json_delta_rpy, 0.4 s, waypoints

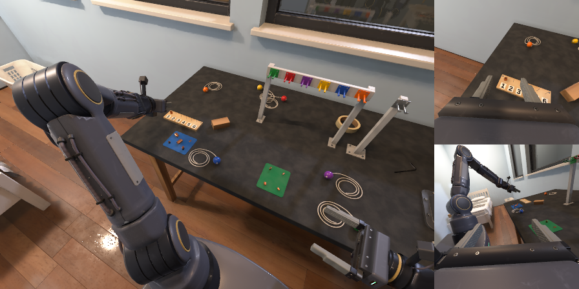R 297 -107 156, 11 99 -7, 98 -12 -14, 110. L 499 595 120, 77 28 -57, 34 -94 0, 61. Base. Camera 38 40 639, 56 33 -76, 51 -86 0

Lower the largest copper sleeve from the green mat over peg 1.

{"right": {"position": {"x": 0.0, "y": 0.2, "z": 0.0}}, "left": {"position": {"x": -1.7, "y": -0.9, "z": 6.0}, "rotation": {"roll": -0.1, "pitch": 0.0, "yaw": -0.1}}, "base": {"forward": 0.1, "left": 0.3, "turn_left": 0.0}}
